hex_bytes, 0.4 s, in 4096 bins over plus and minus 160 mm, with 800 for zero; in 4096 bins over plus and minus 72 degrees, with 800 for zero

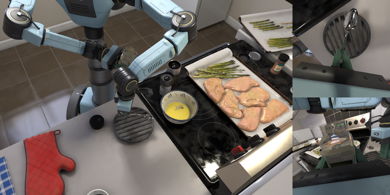R -29 724 730, 92 1 -39, -39 0 -92, 63. L -44 817 543, 0 100 1, -17 1 -99, 8. Camera 890, 3 79 61, 100 -4 0

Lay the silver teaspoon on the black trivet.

8008008008008008008547658219B87E884B872F29
